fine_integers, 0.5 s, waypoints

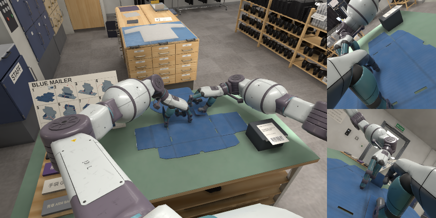R 857 -54 862, 1 64 -77, 1 77 64, 26, tips 25 26 134, 25 90 135, 9 54 93. L 799 46 841, 0 0 -100, 0 100 0, 68, tips 22 2 154, 21 -119 154, 9 -55 82. Base. Camera 89 253 1535, 76 -14 -64, -21 -98 -3
85710,-5425,86221,167,29471,10742,2619,2455,2556,13354,2487,9001,13495,854,5429,9301,79918,4636,84109,-77,31398,32,6837,2204,177,15363,2054,-11866,15441,887,-5533,8185,0,0,0

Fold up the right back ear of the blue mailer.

85974,-5067,85421,190,29496,10759,2606,2490,2535,13336,2505,9073,13528,855,5423,9337,79811,4934,82199,-37,31456,44,5344,2167,-295,15410,2134,-11255,15547,886,-5438,8207,0,3,1
